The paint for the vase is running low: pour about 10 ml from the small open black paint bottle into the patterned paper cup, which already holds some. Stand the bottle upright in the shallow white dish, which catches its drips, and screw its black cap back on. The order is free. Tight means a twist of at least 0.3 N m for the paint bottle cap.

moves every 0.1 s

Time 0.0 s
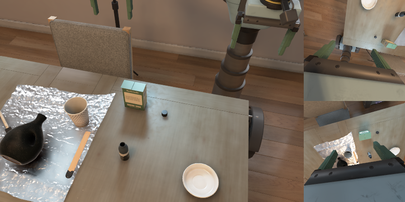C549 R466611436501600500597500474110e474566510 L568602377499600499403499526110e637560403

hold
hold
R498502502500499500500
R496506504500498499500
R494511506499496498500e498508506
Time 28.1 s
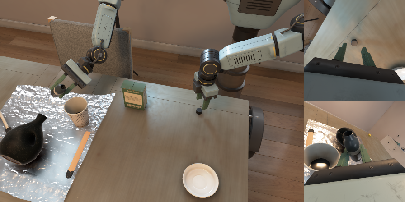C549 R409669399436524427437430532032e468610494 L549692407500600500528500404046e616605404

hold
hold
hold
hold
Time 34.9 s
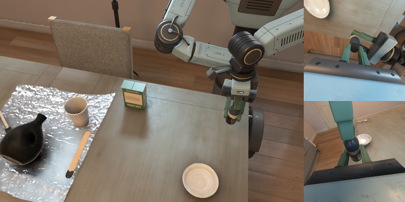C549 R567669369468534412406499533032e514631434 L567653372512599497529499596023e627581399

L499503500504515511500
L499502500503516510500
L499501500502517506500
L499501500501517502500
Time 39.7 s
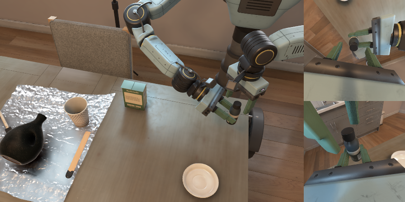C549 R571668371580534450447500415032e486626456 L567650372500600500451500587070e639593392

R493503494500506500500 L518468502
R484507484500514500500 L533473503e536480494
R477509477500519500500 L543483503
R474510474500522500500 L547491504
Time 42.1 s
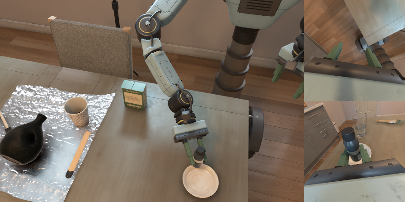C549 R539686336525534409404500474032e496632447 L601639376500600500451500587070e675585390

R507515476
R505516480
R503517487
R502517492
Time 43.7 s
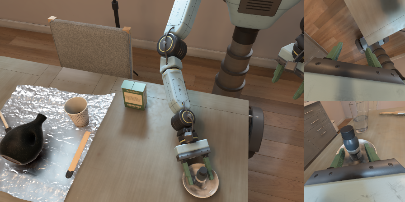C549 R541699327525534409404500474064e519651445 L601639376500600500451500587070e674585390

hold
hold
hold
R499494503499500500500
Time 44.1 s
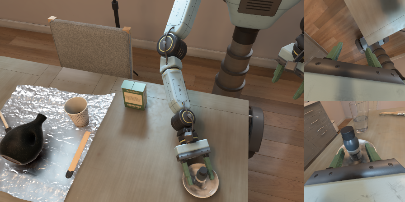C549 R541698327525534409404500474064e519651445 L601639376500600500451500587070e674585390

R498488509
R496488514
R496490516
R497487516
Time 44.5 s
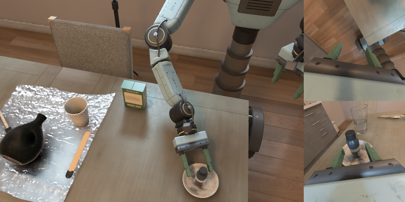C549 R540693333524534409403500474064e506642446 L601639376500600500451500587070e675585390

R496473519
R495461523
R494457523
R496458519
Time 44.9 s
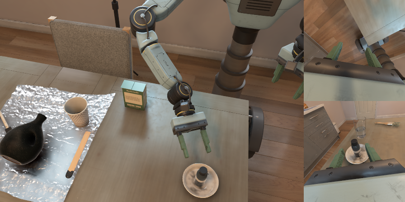C549 R537677343524534409403500474064e491626449 L601639376500600500451500587070e674585390

R498465513
R499474509
R500486505
R500495501
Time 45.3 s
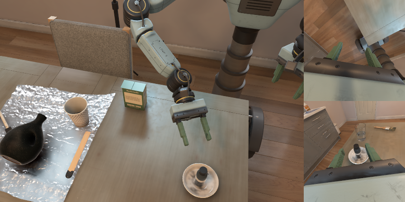C549 R536668346524534409403500474064e485616452 L601639376500600500451500587070e674585390

hold
R500499499
hold
hold
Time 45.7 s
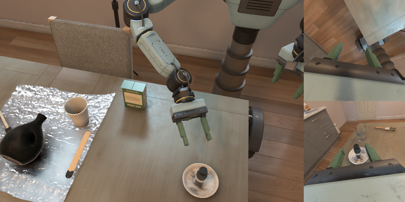C549 R536668346524534409403500474064e485616452 L601639376500600500451500587070e674585390

R501499499
hold
hold
hold
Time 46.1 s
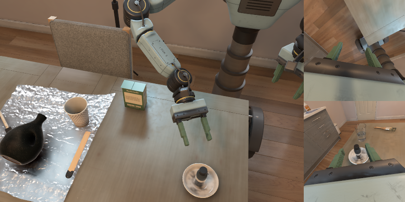C549 R536668346524534409403500474064e485616452 L601639376500600500451500587070e674585390

hold
hold
hold
hold
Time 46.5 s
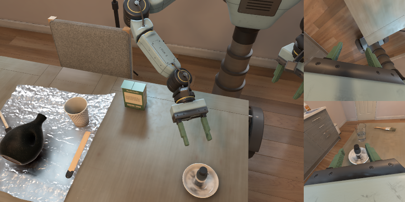C549 R536668346524534409403500474064e485616452 L601639376500600500451500587070e674585390

hold
hold
hold
hold
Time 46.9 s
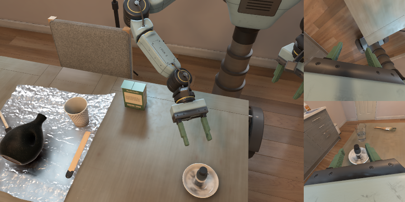C549 R536668346525534409403500474064e485616452 L601639376500600500451500587070e674585390

hold
hold
hold
hold
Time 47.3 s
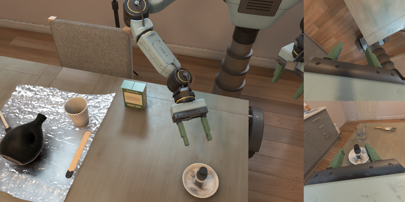C549 R536668346525534409403500474064e485616452 L601639376500600500451500587070e674585390

done
